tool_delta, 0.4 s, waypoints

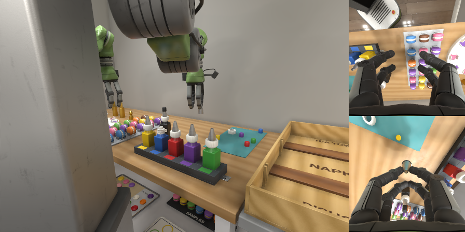R 84 148 737, 1 100 1, -30 1 -95, 9, tips 18 -13 147, 18 12 146, -18 8 147, -18 -3 146. L -274 125 743, 0 100 0, -70 0 72, 52, tips 19 34 146, 18 -34 146, -18 -34 146, -18 34 146. Base. Camera 1170, -1 25 97, 100 4 0

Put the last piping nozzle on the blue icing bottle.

R405613481499499503491t500506498i500491496m500491496r500509496 L500500500500500500501t500501500i500500500m500500500r500501500
